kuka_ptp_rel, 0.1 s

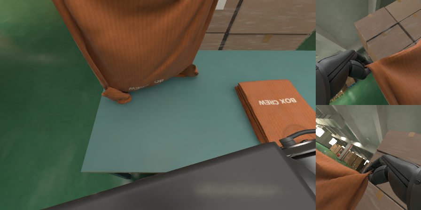R joints 5 118 3 112 37 8 88, 537 -295 510, 65 44 -62, 59 22 77, 0, tips 7 44 100, 19 44 105, 2 50 107, -10 40 103, -23 42 92. L joints 113 63 -89 122 48 -31 67, 539 114 507, 61 -49 -63, -58 27 -77, 0, tips 13 -44 100, 18 -52 106, 2 -44 104, -11 -42 103, -23 -43 92. Torso joints 740. Base. Head -15 58. Camera 120 -18 595, 51 -14 -85, -26 -97 0

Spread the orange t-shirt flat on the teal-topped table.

R: PTP_REL {A1 -1.74, A2 0.85, A3 3.06, A4 -1.57, A5 0.86, A6 0.03, A7 0.40}
L: PTP_REL {A1 1.83, A2 -0.04, A3 -0.91, A4 -2.33, A5 2.82, A6 2.55, A7 -2.55}
